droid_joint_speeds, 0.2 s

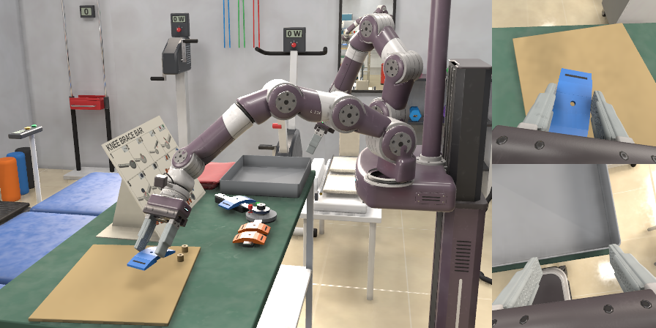R joints 45 -19 53 116 58 20 82, 320 -352 114, 43 -1 -91, 0 -100 1, 94. L joints 25 60 4 65 117 -34 95, 588 560 86, 22 66 -72, 95 -32 0, 49. Torso joints 668. Base. Camera 109 1709 614, 21 -94 -26, -98 -21 -2

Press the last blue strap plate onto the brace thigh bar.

[0.00, 0.00, 0.00, 0.00, 0.00, 0.00, 0.00, 0.00, -0.25, -0.46, 0.20, 0.45, -0.23, -0.01, 0.39, 0.57, 0.000, 0.000, 0.000, 0.00]
